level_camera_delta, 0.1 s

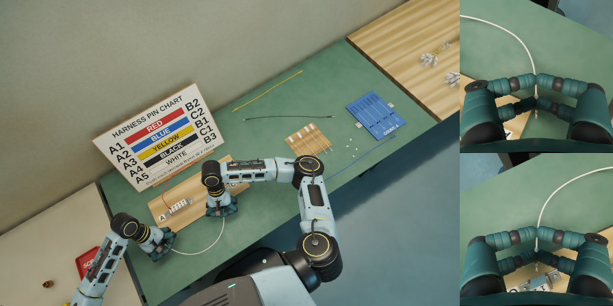R -142 999 176, 5 90 -42, -99 0 -12, 0, tips 19 -6 109, 19 7 108, -19 7 109, -19 -7 109. L -345 998 56, 35 90 -25, -59 0 -81, 0, tips 19 6 109, 19 -7 108, -19 -7 109, -19 7 109. Base. Camera 1056, -11 92 39, 99 12 0

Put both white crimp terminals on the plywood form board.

R476503491503477501500t500502500i500499499m500498499r500502498 L502503509502525503500t500499500i500501500m500502499r500498499 B500500500
